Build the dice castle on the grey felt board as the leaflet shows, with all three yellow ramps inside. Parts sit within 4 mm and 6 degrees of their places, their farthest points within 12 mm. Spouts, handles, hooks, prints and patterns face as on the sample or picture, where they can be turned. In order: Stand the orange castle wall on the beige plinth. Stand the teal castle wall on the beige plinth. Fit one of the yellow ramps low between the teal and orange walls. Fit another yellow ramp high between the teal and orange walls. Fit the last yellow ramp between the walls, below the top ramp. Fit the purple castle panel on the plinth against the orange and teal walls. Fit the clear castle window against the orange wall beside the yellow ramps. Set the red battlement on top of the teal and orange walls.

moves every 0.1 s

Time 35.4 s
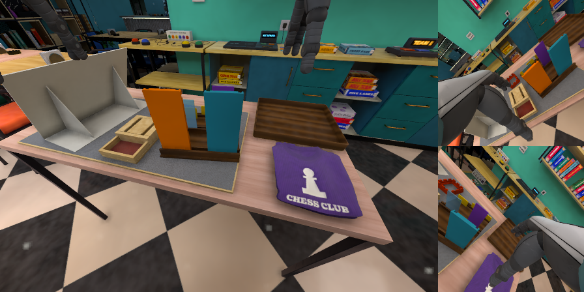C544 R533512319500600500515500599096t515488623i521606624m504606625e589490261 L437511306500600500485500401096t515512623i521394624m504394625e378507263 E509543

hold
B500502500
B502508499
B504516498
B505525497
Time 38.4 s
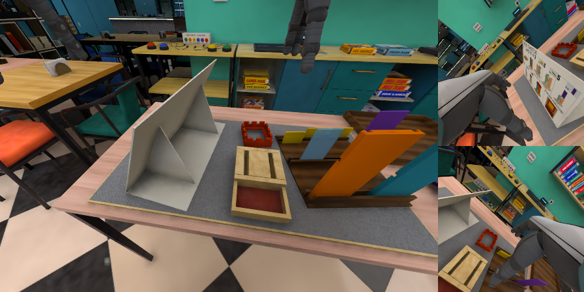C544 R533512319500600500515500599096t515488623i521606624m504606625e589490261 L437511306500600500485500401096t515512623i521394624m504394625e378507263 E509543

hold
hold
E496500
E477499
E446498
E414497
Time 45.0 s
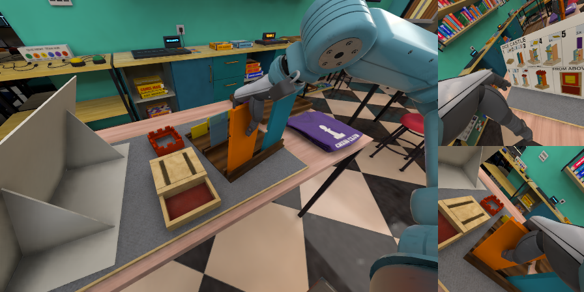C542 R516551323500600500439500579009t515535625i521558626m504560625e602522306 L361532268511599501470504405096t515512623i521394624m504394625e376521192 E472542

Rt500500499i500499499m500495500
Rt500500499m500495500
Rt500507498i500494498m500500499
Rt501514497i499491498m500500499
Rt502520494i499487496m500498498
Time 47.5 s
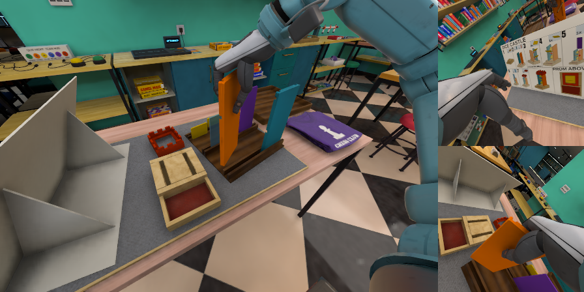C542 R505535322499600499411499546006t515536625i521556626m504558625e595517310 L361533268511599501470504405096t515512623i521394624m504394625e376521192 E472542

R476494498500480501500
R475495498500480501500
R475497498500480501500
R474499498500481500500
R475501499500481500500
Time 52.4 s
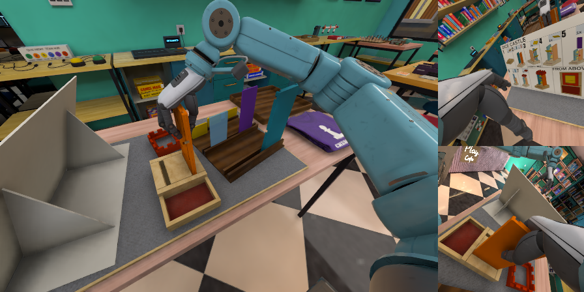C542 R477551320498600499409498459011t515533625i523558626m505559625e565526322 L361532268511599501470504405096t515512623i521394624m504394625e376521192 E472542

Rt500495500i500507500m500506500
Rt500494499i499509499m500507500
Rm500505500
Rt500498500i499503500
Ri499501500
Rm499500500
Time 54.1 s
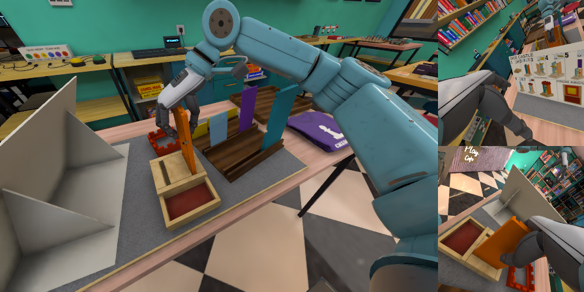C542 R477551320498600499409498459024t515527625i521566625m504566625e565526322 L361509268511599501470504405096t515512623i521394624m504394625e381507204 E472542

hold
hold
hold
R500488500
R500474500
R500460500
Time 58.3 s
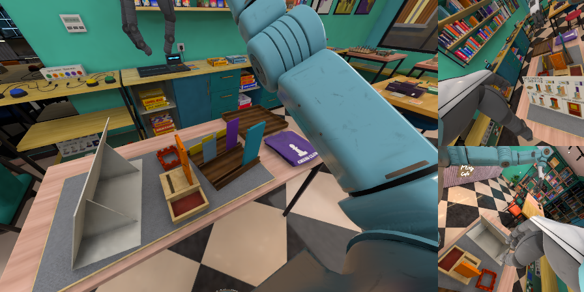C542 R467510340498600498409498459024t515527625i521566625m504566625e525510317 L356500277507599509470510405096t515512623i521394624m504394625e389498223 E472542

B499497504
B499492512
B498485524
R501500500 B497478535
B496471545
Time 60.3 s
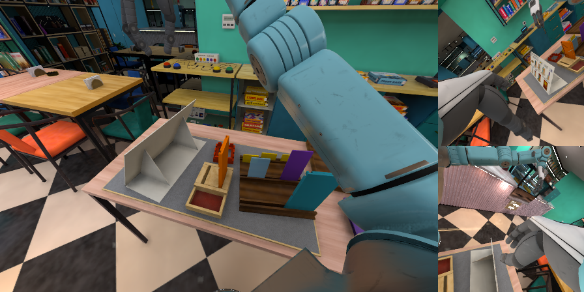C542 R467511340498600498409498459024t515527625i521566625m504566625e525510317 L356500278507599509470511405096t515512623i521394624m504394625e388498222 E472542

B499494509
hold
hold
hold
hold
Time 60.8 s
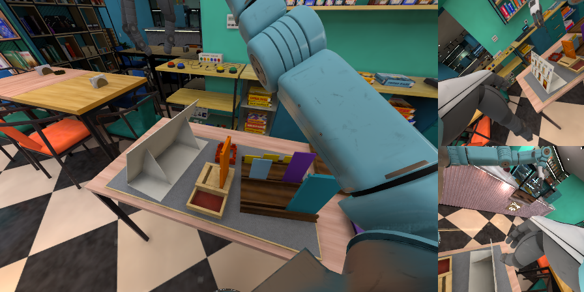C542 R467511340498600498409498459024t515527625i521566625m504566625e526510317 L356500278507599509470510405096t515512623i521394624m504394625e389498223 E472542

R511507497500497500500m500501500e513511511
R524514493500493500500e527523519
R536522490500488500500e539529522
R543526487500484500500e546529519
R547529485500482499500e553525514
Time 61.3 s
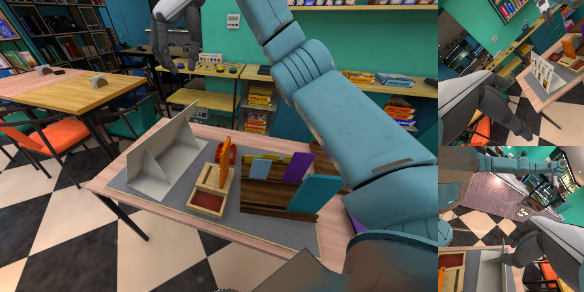C542 R482520335498600499418498443025t515527625i521566625m504567625e540521325 L356500278507599509470510405096t515512623i521394624m504394625e388498222 E472542

R549529484500483499500e556520509
R551528484499485499500e557515504
R551527484499486499500e558511498
R551526484499487500500e557510493
R551525483499487500500
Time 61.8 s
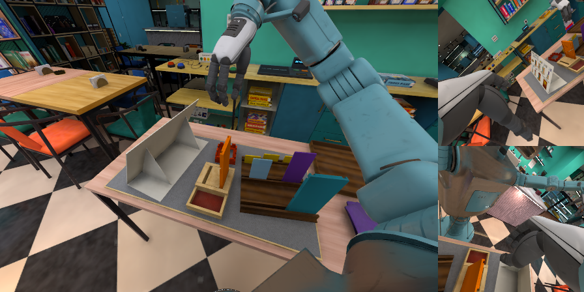C542 R508534327499600499434499425025t515527625i521566625m504567625e569528326 L356500277507599509470510405096t515512623i521394624m504394625e389497223 E472542

R551525483499488500500
R551525484500488499500
R552525484500488499500
R552524483500488499500
R551524483500489500500
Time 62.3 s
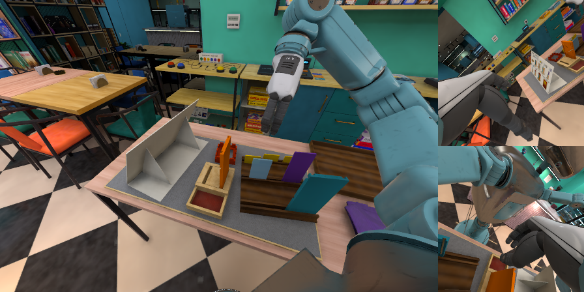C542 R534546318500600500451500413025t515527625i521566625m504567625e593537317 L356500277507599509470510405096t515512623i521394624m504394625e389497223 E472542

R551525483500489500500
R551525483500488499500
R551525483499487499500
R549526483499487499500
R547527483500486500500
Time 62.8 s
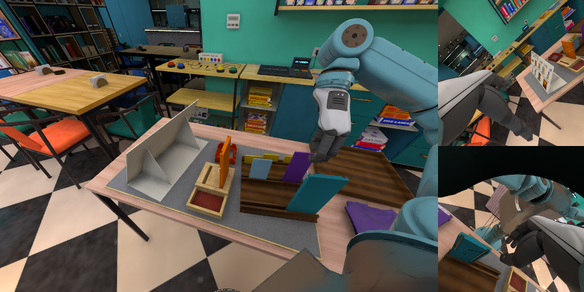C542 R560560309500600499471499404025t515527625i521566625m504567625e614537298 L356500277507599509470510405096t515512623i521394624m504394625e389497223 E472542

R540526486501487500500
R531524489500489499500
R519520494500492499500
R510515497
R504508499
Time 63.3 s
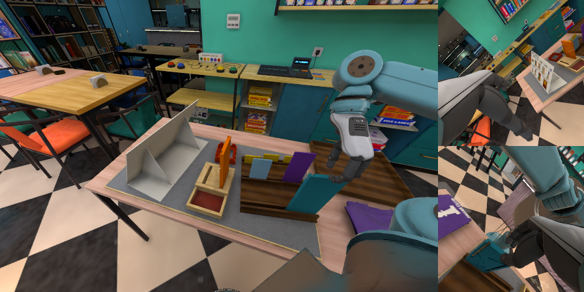C542 R572570305500600500485500401025t515527625i521566625m504567625e622532284 L356500277507599509470510405096t515512623i521394624m504394625e389497223 E472542

R501504500500499500500
hold
hold
hold
R500510500
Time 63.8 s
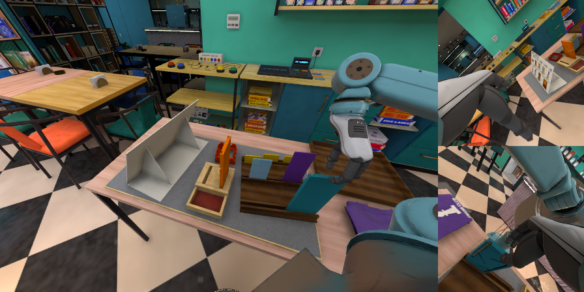C542 R572571305500600500486500401025t515527625i521566625m504567625e622532284 L356500277507599509470510405096t515512623i521394624m504394625e389497223 E472542

R499523500500501500500
R499535500
R500539500t500504499i500498500m500498500
R500536500t500506499i500496500m500496500
R500529500t500505500i500496500
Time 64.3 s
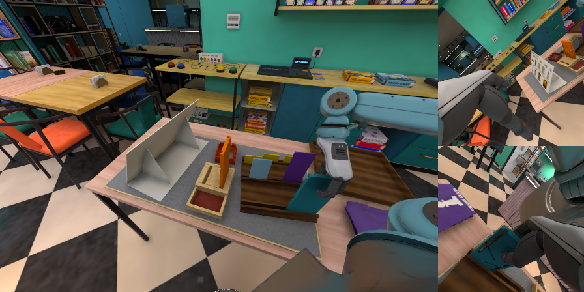C542 R572589305500600499485499401018t515531624i521564625m504564625e622532284 L356500277507599509470510405096t515512623i521394624m504394625e389497223 E472542

R500520500i500496500m500496500
R500513500t500503500i500496500m500496500
R500507500t500504500i500496500m500496500
Rt500504500i500495500m500496500
Rt500504500i500495500m500496500
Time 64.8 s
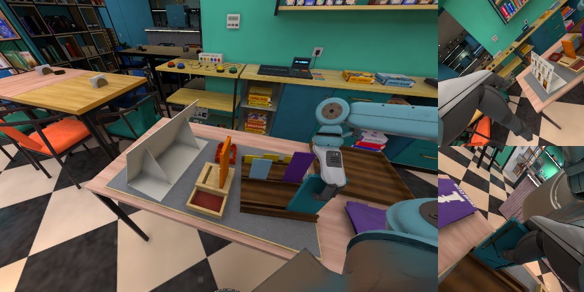C542 R572594305500600500485500401009t515535625i521558626m504559625e622532284 L356500277507599509470510405096t515512623i521394624m504394625e389497223 E472542

Rt500499500i500501500m500498500
Rt501506498i500497498
Rt501513495i499493497m501498498
Rt502517494i499490497m501496498
R500499500i499490497
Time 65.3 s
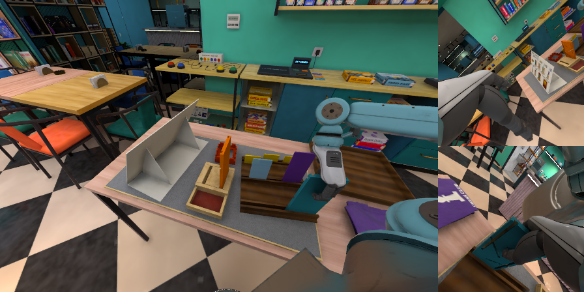C542 R572594305500600500485500401007t515536624i521558625m504559625e622532284 L356500277507599509470510405096t515512623i521394624m504394625e389497223 E472542

R500496500t502514495m500495498
R500492500
R500486500
R500483500
R500483500
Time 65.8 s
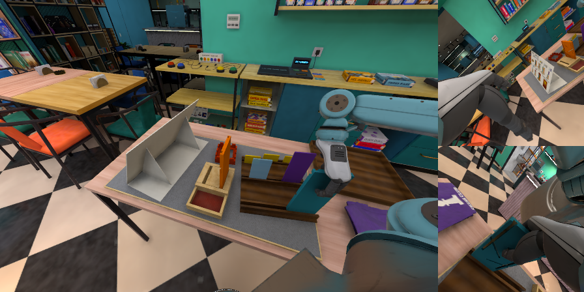C542 R572588305500600500485500401007t515536624i521558625m504558625e622531283 L356500277507599509470510405096t515512623i521394624m504394625e389497223 E472542

R500485500
R500491500
R499496500
hold
hold
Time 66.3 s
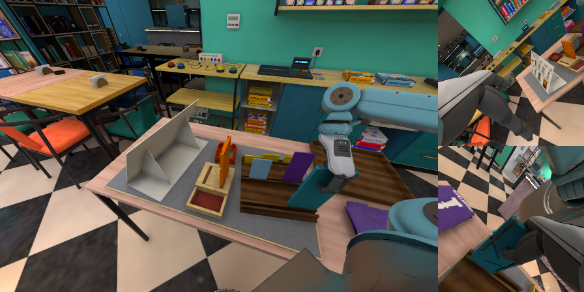C542 R572585305500600500485500401007t515536624i521558625m504558625e622531283 L356500277507599509470510405096t515512623i521394624m504394625e389497223 E472542

hold
R495489502500503500500
R489477503500508500500
R481468505500513500500
R475464506499517500500
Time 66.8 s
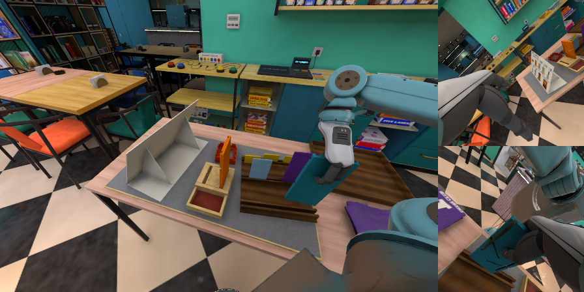C542 R566575307500600500472500404007t515536624i521558625m504558625e622532285 L356500277507599509470510405096t515512623i521394624m504394625e389497223 E472542

R469460508499518500500
R466459509499519500500
R463459510499519500500
R463459511499518501500e477507534
R462460512499517501500
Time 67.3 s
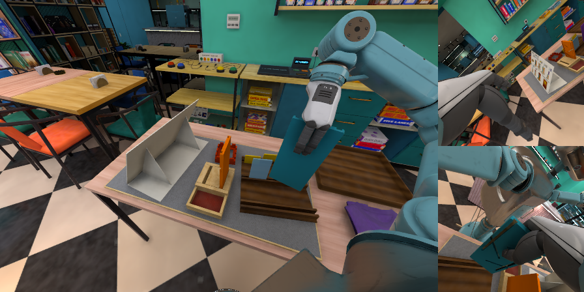C542 R548554312500600498443498418007t515536624i521558625m504558625e613537299 L356500277507599509470510405096t515512623i521394624m504394625e389498222 E472542

R461461512499517500500
R460464513499518500500
R459465514500518501500
R458467515500519501500
R458469516500519501500t501514496i500490496
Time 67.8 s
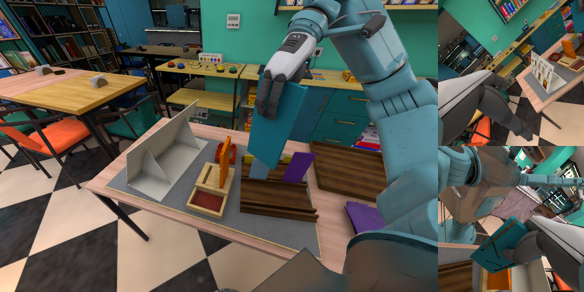C542 R527535319499600498420498440007t515536624i521558625m504558625e595535316 L356500277507599509470510405096t515512623i521394624m504394625e389498222 E472542

R458473517499520501500e470483516
R460478517499520501500
R462484517500520501500
R464490517500519501500
R467498518500519501500
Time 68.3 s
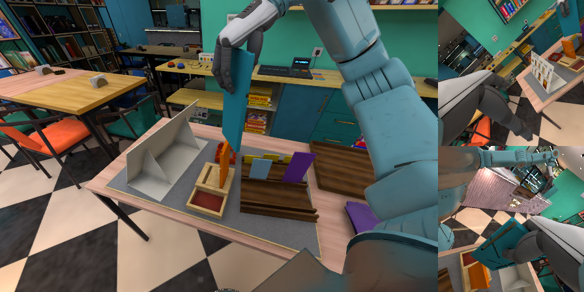C542 R507526328497600497404496471007t515536624i521557625m504558625e580527323 L356500277507599509470510405096t515512623i521394624m504394625e389497223 E472542

R470504518500520501500
R474512517501520501500
R476519516501520501500
R480528515500520501500
R483534514500519501500e507511499
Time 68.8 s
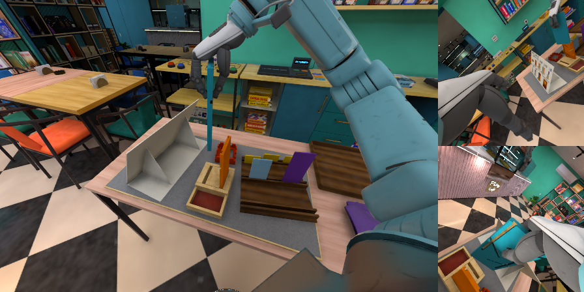C542 R494535336495600498400495506007t515536624i521557625m504558625e576528324 L356500277507599509470510405096t515512623i521394624m504394625e389497223 E472542

R487542513500518501500e510514498
R489548511500517501500e510517498
R492553510500513501500e509521498
R494555508500509500500e510522497
R497555506
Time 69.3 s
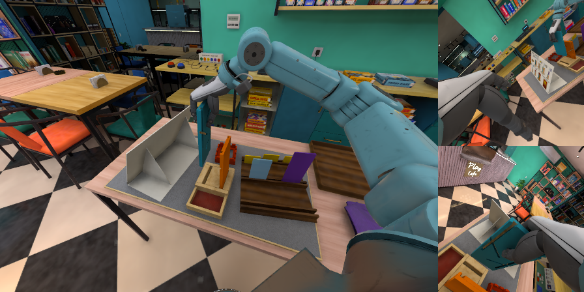C543 R489561341494600499405495529007t515536624i521557625m504558625e581538323 L356500278507599509470510405096t515512623i521394624m504394625e388498222 E472542

R498553503
R499547502
R499538501
R500526501
R500517500
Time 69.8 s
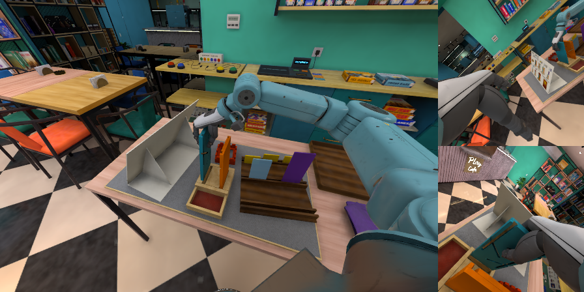C542 R488582342494600499405495530007t515536624i521557625m504558625e584547322 L356500278507599509470510405096t515512623i521394624m504394625e388498222 E472542

R500509500
R500503500
hold
hold
R499501499501503497500
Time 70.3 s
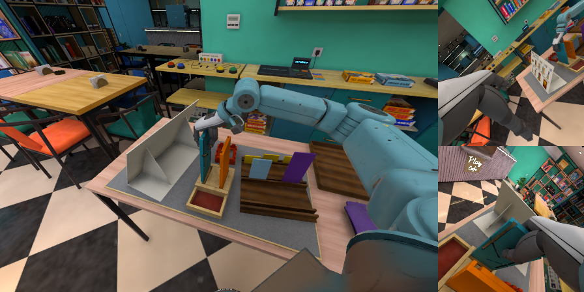C542 R488583342495600500405495530007t515536624i521557625m504558625e584548321 L356500278507599509470510405096t515512623i521394624m504394625e388498222 E472542

R497502499501506495500
R497502499500505496500
R499502500
R500504500500500499500
R500504500t502515495i499492497
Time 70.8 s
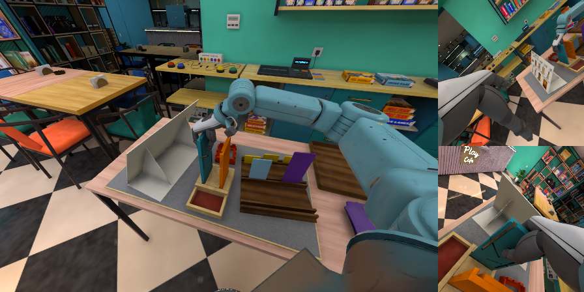C542 R488585342500600500406500535007t515536624i521557625m504558625e581548322 L356500278507599509470510405096t515512623i521394624m504394625e388498222 E472542

R500504500
R500503500
R500503500
R500502500
hold
hold
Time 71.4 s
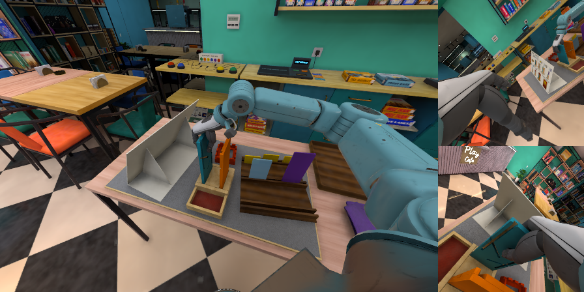C542 R488586342500600500406500535007t515536624i521557625m504558625e581549322 L356500278507599509470510405096t515512623i521394624m504394625e388498222 E472542

R500507500t504522491i499487495m500493497
R500511499t504526488i499484493m500491495
R500515499t504527488i499482493m500490496
R500516500m501490495e503503499
R500516500
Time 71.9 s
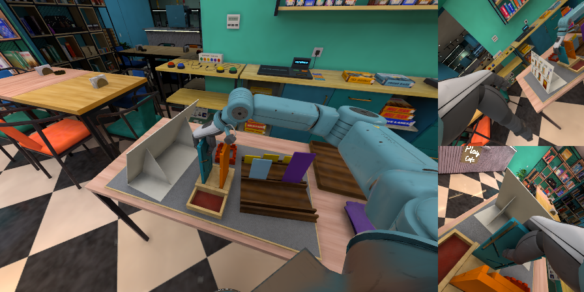C542 R488591342500600500406500535006t514537624i520557625m503558625e582550322 L356500278507599509470510405096t515512623i521394624m504394625e388498222 E472542

R501514500
R501509500
R501507500500500500500
hold
hold
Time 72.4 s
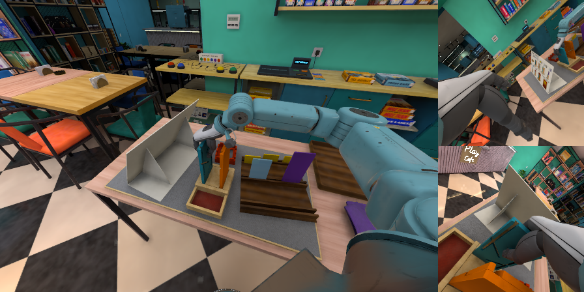C542 R487593342499600501406498535006t514537624i520557625m504558625e582551322 L356500278507599509470510405096t515512623i521394624m504394625e389498223 E472542

hold
R501505500
R501504500500500500500
R500502500
Rt504521492i500487494m500493497
R500502500500500500500t501507498i500495498m500497499
Rt500499500i500501500m500501500
Rt500499500i500501500m500501500
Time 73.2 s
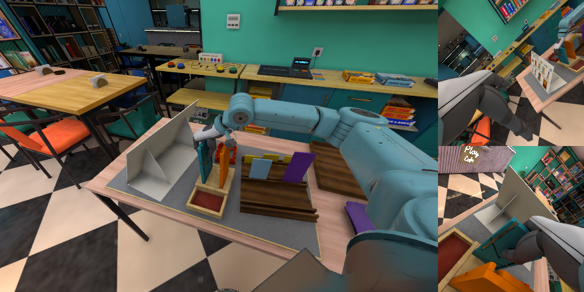C542 R487593342498600501406498535009t514535624i520558625m504559625e582551322 L356500277507599509470510405096t515512623i521394624m504394625e389498223 E472542

Rt500499500i500502500m500502500
Rt500498500i500502500m500502500
Rt501494500i500506500m500506500
Rt501492500i500507500m500507500
R500499500t501495500i501505500m500504500
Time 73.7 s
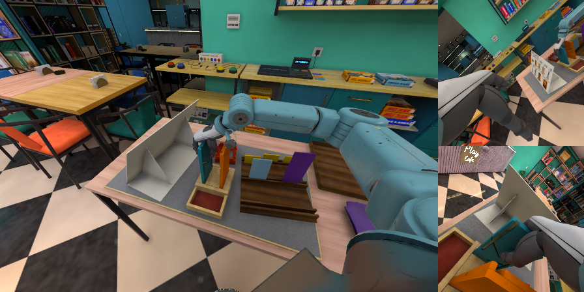C542 R488594342498600501406498535022t515528624i520565625m504566625e582551321 L356500277507599509470510405096t515512623i521394624m504394625e389498222 E472542

hold
Ri501501500
hold
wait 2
R500488500
R500473500
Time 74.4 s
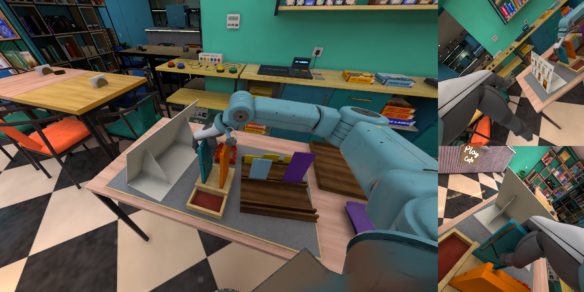C542 R488590342498600501406498535024t515527624i521566625m504566625e582550321 L356500277507599509470510405096t515512623i521394624m504394625e389498222 E472542

R500459500
R500452500t500502500i500498500m500498500
R501453500500501500500t501505499i500497499m500499500
R504461501500503500500t500502500i500498500m500499500
R511474504500507499500t500505499i500497500m500499500
